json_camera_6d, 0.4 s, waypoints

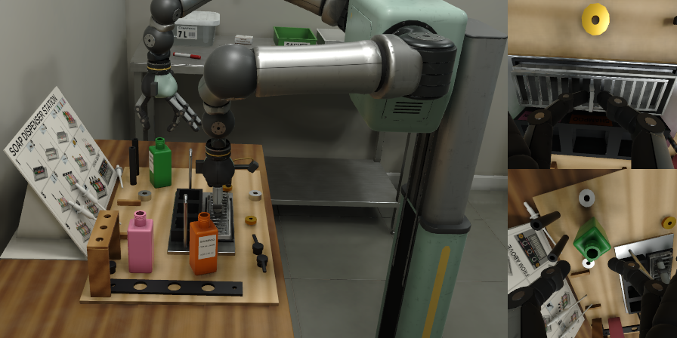R -251 -117 1552, -6 90 43, 99 10 -8, 45, tips 0 -36 145, 23 103 129, 0 27 147, -23 102 129. L -88 97 1437, -3 88 48, 2 48 -88, 8, tips 0 15 144, 23 -102 129, 0 -11 145, -23 -102 129. Base. Camera 764, 6 -90 -43
{"right": {"position": [-0.251, -0.117, 1.552], "rotation": [0.118, -0.421, 0.900, 0.991, 0.101, -0.082], "gripper": 0.045, "thumb": [0.000, -0.036, 0.145], "index": [0.023, 0.103, 0.129], "middle": [0.000, 0.027, 0.147], "ring": [-0.023, 0.102, 0.129]}, "left": {"position": [-0.088, 0.097, 1.437], "rotation": [0.999, 0.018, 0.029, 0.017, 0.477, -0.879], "gripper": 0.008, "thumb": [0.000, 0.015, 0.144], "index": [0.023, -0.102, 0.129], "middle": [0.000, -0.011, 0.145], "ring": [-0.023, -0.102, 0.129]}, "base": [0.000, 0.000, 0.000]}

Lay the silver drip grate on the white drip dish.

{"right": {"position": [-0.251, -0.116, 1.552], "rotation": [0.118, -0.420, 0.900, 0.992, 0.100, -0.083], "gripper": 0.036, "thumb": [0.000, -0.029, 0.145], "index": [0.023, 0.103, 0.128], "middle": [0.000, 0.025, 0.147], "ring": [-0.023, 0.103, 0.129]}, "left": {"position": [-0.088, 0.102, 1.439], "rotation": [0.999, 0.017, 0.028, 0.017, 0.477, -0.879], "gripper": 0.030, "thumb": [0.000, 0.022, 0.147], "index": [0.023, -0.103, 0.129], "middle": [0.000, -0.025, 0.150], "ring": [-0.023, -0.102, 0.129]}, "base": [0.000, 0.000, 0.000]}
